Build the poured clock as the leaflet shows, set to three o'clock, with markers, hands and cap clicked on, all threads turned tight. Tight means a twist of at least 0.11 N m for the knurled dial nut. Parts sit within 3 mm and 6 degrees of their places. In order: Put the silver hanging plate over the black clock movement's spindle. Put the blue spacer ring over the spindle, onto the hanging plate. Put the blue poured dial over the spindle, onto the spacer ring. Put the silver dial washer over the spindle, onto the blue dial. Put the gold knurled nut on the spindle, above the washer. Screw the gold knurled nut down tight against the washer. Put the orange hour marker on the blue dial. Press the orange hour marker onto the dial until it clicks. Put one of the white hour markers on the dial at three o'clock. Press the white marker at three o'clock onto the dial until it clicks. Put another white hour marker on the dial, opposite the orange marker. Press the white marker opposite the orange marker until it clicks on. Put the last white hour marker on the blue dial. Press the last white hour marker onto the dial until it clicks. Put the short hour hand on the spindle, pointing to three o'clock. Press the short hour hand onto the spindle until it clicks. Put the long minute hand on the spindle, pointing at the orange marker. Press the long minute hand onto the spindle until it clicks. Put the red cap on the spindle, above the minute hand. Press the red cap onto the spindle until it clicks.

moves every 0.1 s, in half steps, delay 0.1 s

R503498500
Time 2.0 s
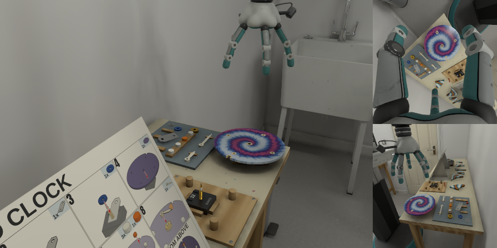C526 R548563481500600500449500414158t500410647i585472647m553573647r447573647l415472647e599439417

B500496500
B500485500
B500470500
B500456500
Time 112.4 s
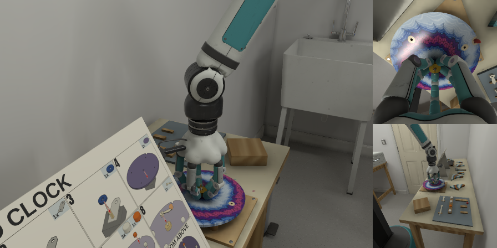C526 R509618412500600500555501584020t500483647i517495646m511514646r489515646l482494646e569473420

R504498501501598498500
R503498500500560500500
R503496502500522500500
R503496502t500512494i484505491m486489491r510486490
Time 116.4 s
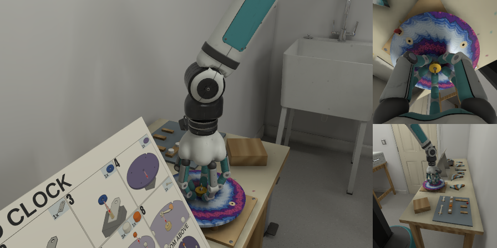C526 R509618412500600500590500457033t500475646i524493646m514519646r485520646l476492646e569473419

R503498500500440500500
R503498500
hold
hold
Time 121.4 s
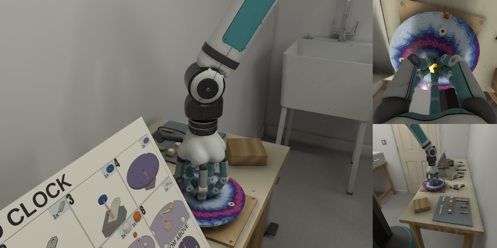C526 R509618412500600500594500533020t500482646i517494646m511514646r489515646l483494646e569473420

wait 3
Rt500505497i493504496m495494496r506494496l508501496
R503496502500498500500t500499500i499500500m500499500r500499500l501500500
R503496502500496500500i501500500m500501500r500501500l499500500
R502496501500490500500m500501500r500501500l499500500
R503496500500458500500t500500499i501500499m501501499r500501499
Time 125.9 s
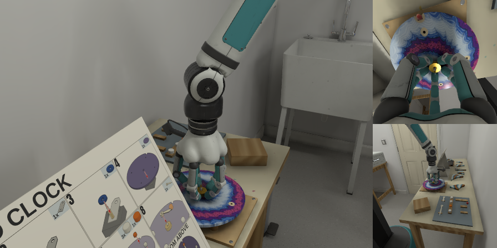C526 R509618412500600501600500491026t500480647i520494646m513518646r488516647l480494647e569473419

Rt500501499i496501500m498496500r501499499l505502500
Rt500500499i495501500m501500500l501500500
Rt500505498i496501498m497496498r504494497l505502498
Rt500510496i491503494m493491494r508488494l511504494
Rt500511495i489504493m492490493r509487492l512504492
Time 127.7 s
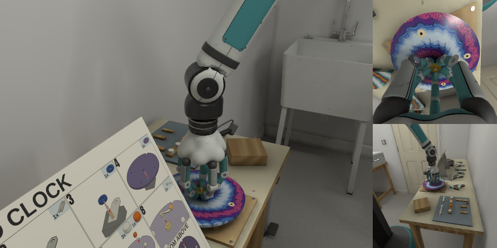C526 R509618412500600500471500404021t500482647i517495646m511516646r490515647l484495646e569473420

R503496500500604500500
R503496500500604500500
R502498501500602500500r508483490
R502498501500602500500
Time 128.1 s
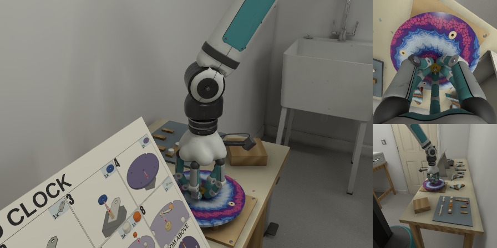C526 R509618412500600500412500453021t500482647i517495646m511516646r490515647l484495646e569473420

R502496501500604500500
R502496501500604500500
R502498501500602500500
R502498501499602502500
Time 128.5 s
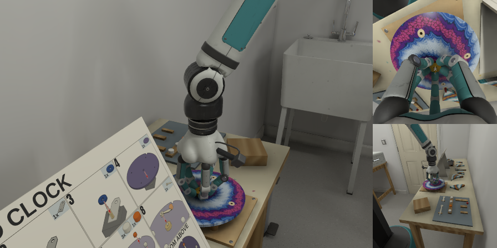C526 R509618412500600500404500528021t500482647i518494646m511516646r490515647l484494646e569473420

R502496501500604503500
R502496501500604500500
R502496501500602500500
R502496501500602500500
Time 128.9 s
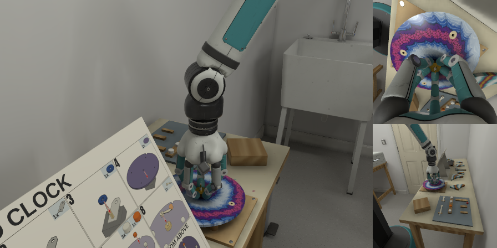C526 R509618412500600500452500588021t500482647i518494646m511516646r490515647l484494646e569473420

R502496501502604501500
R502498501502604501500
R502498501500602503500
R502496501500602503500
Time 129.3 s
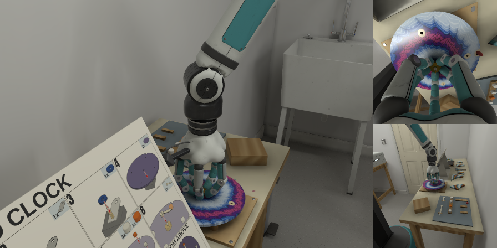C526 R509618412501600500527499596021t500482647i518494646m511516646r490515647l484494646e569473419

R502496501500604500500
R502496501500604500500t500512494m492486491
R503496502502580501500
R503496502500538503500
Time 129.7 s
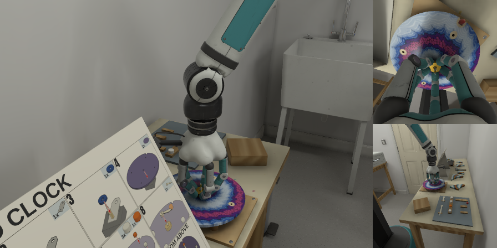C526 R509618412501600500587499549021t500482647i518494646m511516646r490515647l484494646e569473420

hold
hold
R503496502500500500500i485506491r507485491l514506492
Rt500506497i493503496m496493496r503492496l507503496
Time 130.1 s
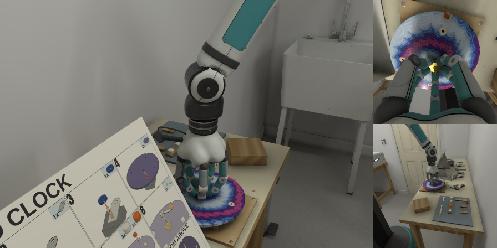C526 R509618412500600500594500534021t500482647i517494646m511516646r490515647l484494646e569472420

R503496502500498500500t500499500i500499500m500500501r500499500l501500500
R503496502502496501500i501500500m500501500r500501500l499500500
R502498501502488501500i501500500m500501500r500501500
R502498501500456500500t500500499m501500499l500500499
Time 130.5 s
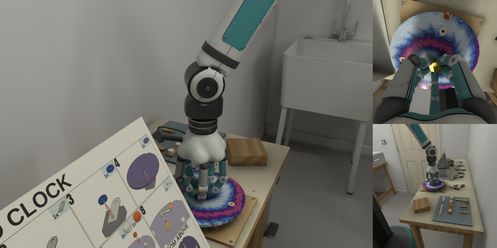C526 R509618412500600500594500534024t500480647i519494647m512517647r489515648l482493647e569472420

R503498502500422500500t500499500i502499500m501501500r500501500l499500499
R504498501500404500500t500495500i505498500m504504499r498505499l496499499
R504498501500398500500i504498500m503504500r497505499l495500499
R503498500500396500500m502502500
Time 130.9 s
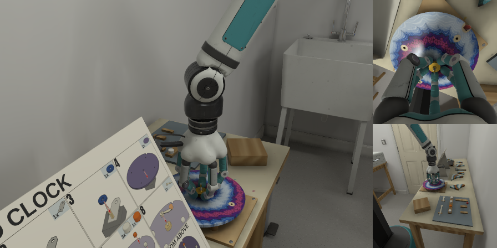C526 R509618412500600500565500576027t500479647i520493646m513518646r488517647l480492647e569472420

R502498501500398500500i501500500r499501500l498500500
R503498500500398500500m499499500
R503498500500396500500
R503498500500396500500
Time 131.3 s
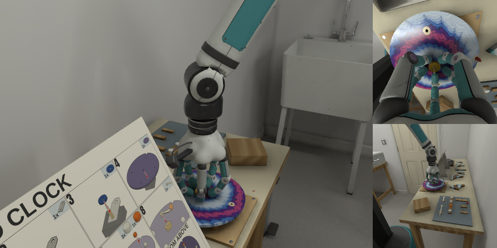C526 R509618412500600500493500600034t500475647i523492646m515520646r486521647l476492646e569473420

R503498502500398500500
R503498502500398500500
R502496501500398500500
R503496500500398500500
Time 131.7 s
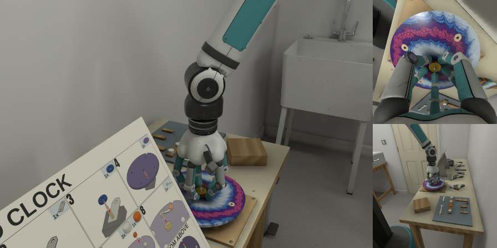C526 R509618412500600500425500566033t500475647i523493646m514520646r486520647l476492646e569473420

R503498500500398500500
R502498501500396500500
R502498501500396500500
R504498501500398500500
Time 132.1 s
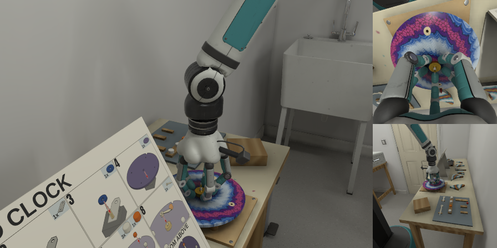C526 R509618412500600500400500494033t500475647i523493646m514519646r486520647l476492646e569472420

R504498501500398500500
R502498501500398500500
R502498501500398500500
R503498500500398500500
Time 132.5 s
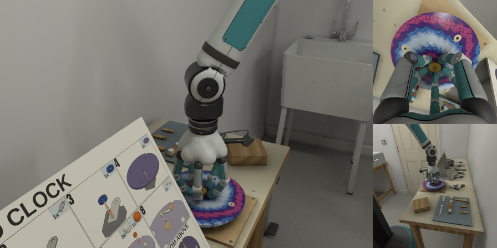C526 R509618412500600500433500426033t500475647i523493646m514519646r486520647l476492646e569473420

R503498500500396500500
R503496500500396500500
R502496501500398500500
R502498501500398500500
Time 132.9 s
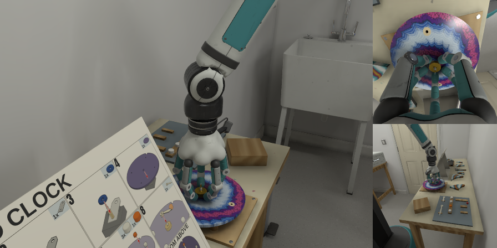C526 R509618412500600500505500400033t500475647i523493646m514519646r486520647l476492646e569473420

R503498502500398500500
R504498501500398500500
R503498500500396500500
R503498500499396502500
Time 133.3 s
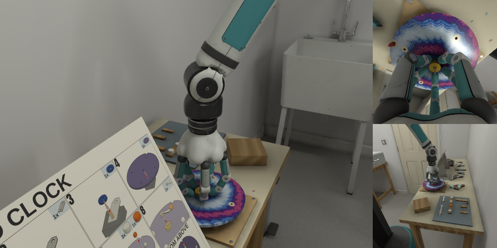C526 R509618412500600500573500432033t500475647i523493646m514519646r486520647l476492646e569473420

R502498501499404502500
R503498502500442500500
R502498501500480500500
R503498500
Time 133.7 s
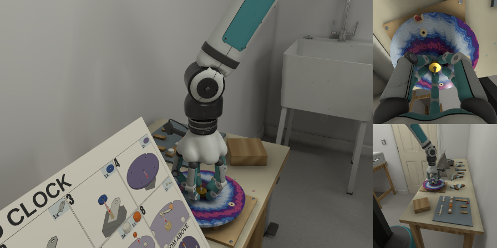C526 R509618412500600500599500490033t500475647i523493646m514519646r486520647l476492646e569473420

hold
hold
hold
Rt500505499i497501500m499498500r502497500l502501500
Rt500506499i496501500m498497500r503496500l504501500
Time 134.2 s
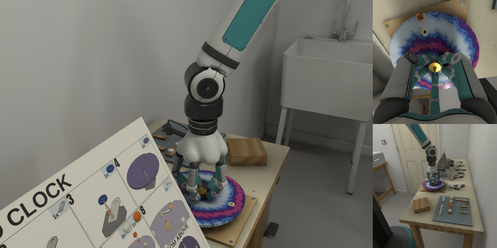C526 R509618412500600500600500491033t500475647i523493646m514519646r486520647l476492646e569473420

Rt500506500i496501500m498497500r503495500
Rt500504500i495501500m497497500r503495500l504501500
Rt500499500i495501500m497497500r503495500l504501500
Ri495502500m500500501r500499499l504502500
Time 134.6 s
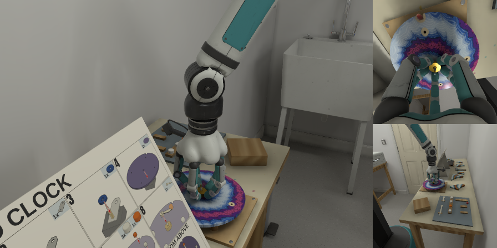C526 R509618412500600500600500491023t500481647i519494647m512517647r489516647l480493646e569473420

Rt500502499i498501499m499499499r502497498l501501499
R502498501t500508497i492503495m495494496r506492495l507503496
Rt500512495i486505491m492488492r510487492l513504492
Rt500513494i483505490m490486491r512484490l516505491
R503496500500524500500r511484489
R504496501500566500500l514506492
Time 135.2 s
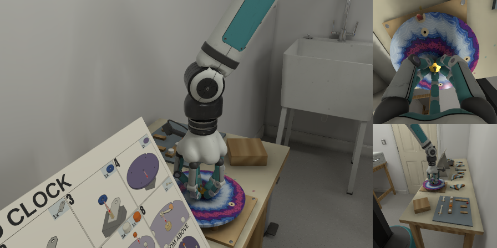C526 R509618412500600500600500491020t500483646i517495646m511515646r489515647l482494646e569473420

R502496501500596500500
R502496501500604500500i484505491
R503498502500606500500
R503498502502606501500
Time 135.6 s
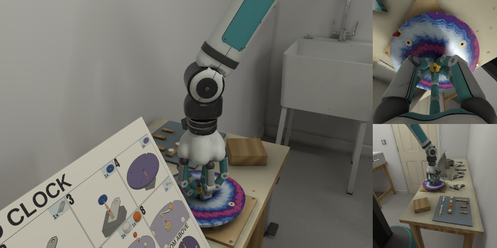C526 R509618412500600500576500434020t500482646i517495646m512515646r490515647l483494646e569473420

R502496501502606501500
R503496500500606500500
R502496501500606500500m489488491
R502496501500606500500
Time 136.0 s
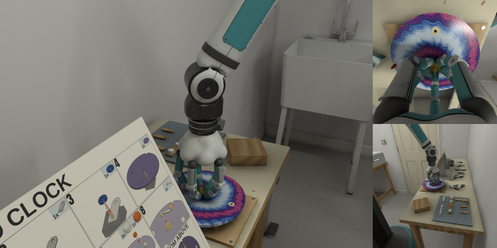C526 R509618412500600500505500400020t500483646i517495646m512515646r490515647l483494646e569473420

R502496501500606500500
R502498501500606500500
R502498501499606502500
R502496501500606503500t500512493i485505491m488490492l513504493
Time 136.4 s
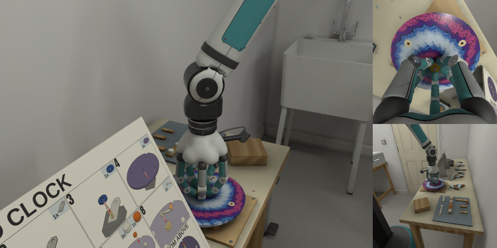C526 R509618412501600500432501427020t500483646i517494646m512514646r490515647l483495645e569473420

R502496501500584500500
R502496501500540500500i485506491m486490491r508483489
hold
hold
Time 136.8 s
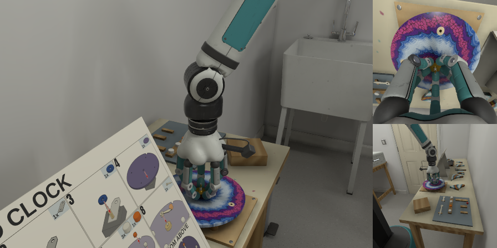C526 R509618412500600500403500476021t500482646i517493646m513515646r491516646l483495645e569473420

R502496501500544500500i485508491m486490491r507482489l512502493
R502496501500588500500
R502498501500602500500
R502498501500600503500
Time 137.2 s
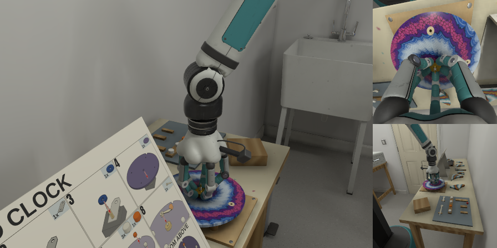C526 R509618412501600500400501508021t500482646i517494646m513515646r491515646l483495645e569473420

R502496501500570503500m485491491l512501494
R502496501500530500500t501514493i487510492r506482490
Rt501514493i487512491m488490492r504480490l512499495
hold
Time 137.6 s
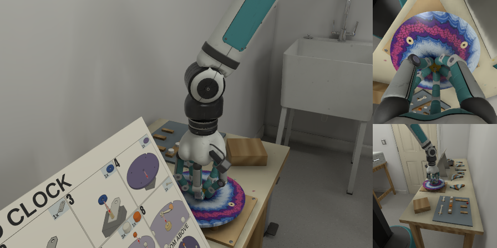C526 R509618412500600500416500554020t500482646i516491646m510515646r493517646l483496645e569473420

R503496502502502501500t501514492i488514491r503479489l513498494
R503496502502534501500
R503496502499576502500t501514492m490490493r502478489l513497494
R503496502499600502500t501514492i489515491r501477489
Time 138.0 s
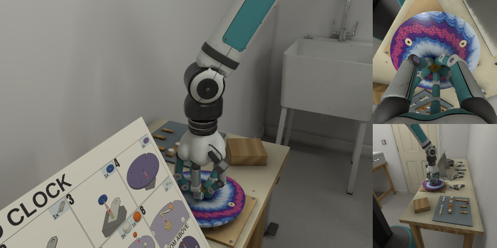C526 R509618412500600501422500563020t500482646i516492646m510515645r493517646l482496645e569473419

R503498502500606500500t501514492i490516492l514494494
R503498502500578500500
R503498502500536500500t501514492m488493493r499477489l515493493
Rt501516491i489507493m490496495r498479490l516492493
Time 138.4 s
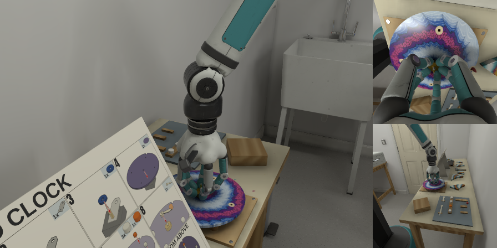C526 R509618412500600500478500598018t500481647i517498645m510512645r495516646l481497646e569472420

Rt500507496i489498494m496493495r507492494l510503494
Rt500508496i488500494m496492495r508492494l511504494
Rt500506497i490500495m497494496r506494495l509503495
Rt500499500i498497499m502500500r501500499l502501499
Rt500493501i506495501m506506502r496507501l495498501
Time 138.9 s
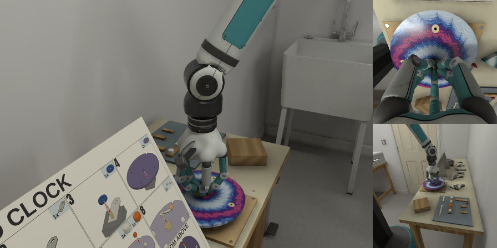C526 R509617412500600500483500599012t500485645i516501644m507512644r492510644l484495645e569472420

Rt500491502i508494502m507508503r494509502l493497502
Rt500489503i510493503r493511503l491497503
R506504499t500489504i505494502r496507502l491496504
Ri501497501r498502501l492497503
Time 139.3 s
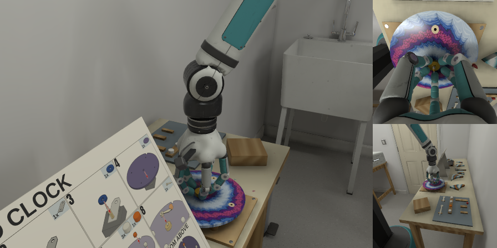C526 R509618412500600500483500599031t500476646i523495646m513519646r486519646l479493646e569472420

Rt500499500l498499500
Rt500502499m501500500r500499500l501500499
Rl502501499
hold
Rt500501500
hold
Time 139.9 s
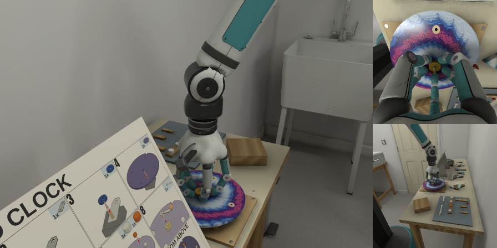C526 R509618412500600500483500598034t500475646i523493647m514520646r485520647l476492647e569472420

R502486501
R502468501
R504452501
R504446501
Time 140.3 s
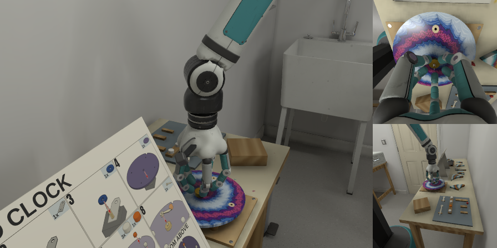C526 R509613412500600500483500598033t500475647i523493647m514520646r485520647l476492647e571470420

R502456501
hold
R503496500
R503498500
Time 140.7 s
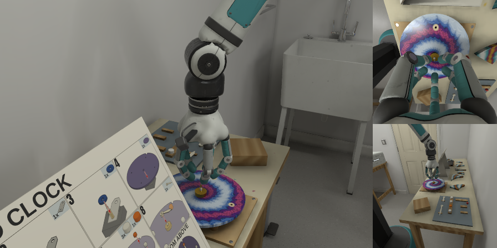C526 R509607412500600500483500598033t500475647i523493647m514520646r485520647l476492647e574465420

hold
Rt500496502i506498502m502504502r498503502l495498502
Rt500479506i530490506m512517506r488517505l474492506
Rt500458505i554482502m526536505r474536504l437480499
Rt500446499i570477489m533545499r467546499l422475484
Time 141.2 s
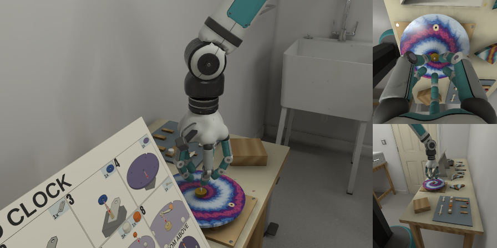C526 R509607412500600500483500598044t500469649i531490650m517524649r482524649l470490649e574465420

Rt500458495i557481482m528538494r473538495l442481481
Rt500473494l470490484
Rl488496491
Ri511497491l492497494
